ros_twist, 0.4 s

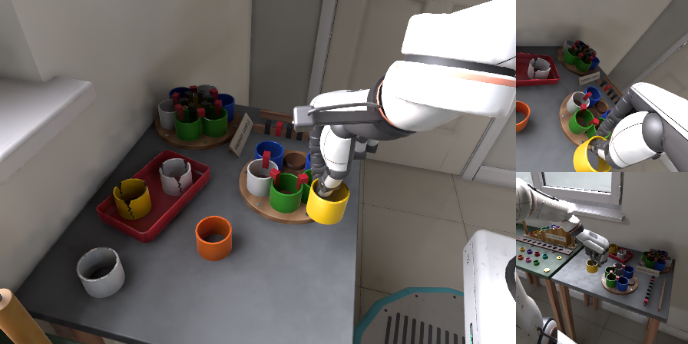R 473 64 117, 2 -1 -100, 52 -85 2, 0, tips 21 57 176, 23 75 178, 9 64 90, -14 59 80, -31 59 73. Base. Camera 432 476 493, 25 -70 -67, -93 -37 5

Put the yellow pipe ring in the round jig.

twist: {linear: {x: 0.100, y: -0.153, z: 0.009}, angular: {x: -0.04, y: -0.03, z: -0.53}}
gripper: {position: 0.000}
thumb: {thumb_x: 0.000, thumb_y: 0.000, thumb_z: 0.000}
index: {index_x: 0.000, index_y: 0.000, index_z: 0.000}
middle: {middle_x: 0.000, middle_y: 0.000, middle_z: 0.000}
ring: {ring_x: -0.002, ring_y: 0.004, ring_z: -0.002}
little: {little_x: 0.000, little_y: 0.000, little_z: 0.000}
cmd_vel: {linear: {x: 0.000, y: 0.000}, angular: {z: 0.000}}
